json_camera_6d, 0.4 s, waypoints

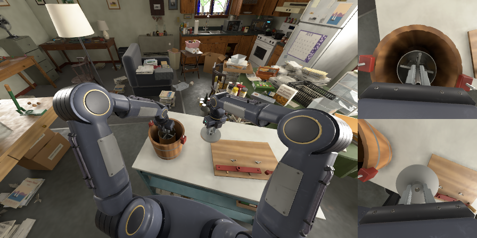R 189 73 694, 0 70 71, 94 -25 24, 29. L -75 73 762, 10 52 85, 92 28 -27, 10. Base. Camera 791, 0 -70 -71
{"right": {"position": [0.189, 0.073, 0.694], "rotation": [-0.347, -0.667, 0.659, 0.938, -0.249, 0.242], "gripper": 0.029}, "left": {"position": [-0.075, 0.073, 0.762], "rotation": [0.380, -0.807, 0.451, 0.920, 0.280, -0.275], "gripper": 0.010}, "base": [0.000, 0.000, 0.000]}

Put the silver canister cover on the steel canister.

{"right": {"position": [0.189, 0.073, 0.694], "rotation": [-0.347, -0.667, 0.659, 0.938, -0.249, 0.242], "gripper": 0.000}, "left": {"position": [-0.076, 0.077, 0.765], "rotation": [0.381, -0.807, 0.452, 0.920, 0.280, -0.275], "gripper": 0.000}, "base": [0.000, 0.000, 0.000]}
